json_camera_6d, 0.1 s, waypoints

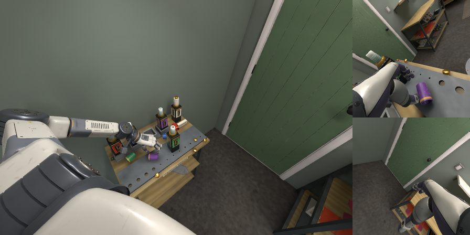R 586 271 257, 0 72 69, 53 -59 61, 96, tips 15 -12 123, 21 106 124, 4 106 125, -13 107 122, -28 104 102. L -139 202 750, 13 71 69, -99 12 6, 46, tips 15 -17 124, 23 -77 126, 6 -77 126, -10 -40 66, -21 -39 59. Base. Head 32 44. Camera 765, 0 -72 -69
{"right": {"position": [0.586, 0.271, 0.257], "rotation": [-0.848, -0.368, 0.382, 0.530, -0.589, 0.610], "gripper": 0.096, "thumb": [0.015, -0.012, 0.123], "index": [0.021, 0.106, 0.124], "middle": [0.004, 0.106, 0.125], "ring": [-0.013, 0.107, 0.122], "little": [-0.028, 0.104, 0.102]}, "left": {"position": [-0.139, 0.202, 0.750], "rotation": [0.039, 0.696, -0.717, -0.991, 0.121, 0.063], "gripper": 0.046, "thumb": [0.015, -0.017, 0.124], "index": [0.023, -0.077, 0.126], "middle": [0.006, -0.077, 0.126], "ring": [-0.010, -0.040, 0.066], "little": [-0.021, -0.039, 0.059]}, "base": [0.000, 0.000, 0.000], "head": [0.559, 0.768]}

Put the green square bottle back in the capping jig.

{"right": {"position": [0.587, 0.271, 0.257], "rotation": [-0.848, -0.369, 0.381, 0.530, -0.589, 0.610], "gripper": 0.096, "thumb": [0.015, -0.012, 0.123], "index": [0.021, 0.106, 0.124], "middle": [0.004, 0.106, 0.125], "ring": [-0.013, 0.107, 0.122], "little": [-0.028, 0.104, 0.102]}, "left": {"position": [-0.129, 0.152, 0.715], "rotation": [0.100, 0.688, -0.719, -0.989, 0.145, 0.001], "gripper": 0.040, "thumb": [0.015, -0.019, 0.124], "index": [0.023, -0.072, 0.126], "middle": [0.006, -0.073, 0.126], "ring": [-0.010, -0.040, 0.066], "little": [-0.021, -0.039, 0.059]}, "base": [0.000, 0.000, 0.000], "head": [0.558, 0.768]}
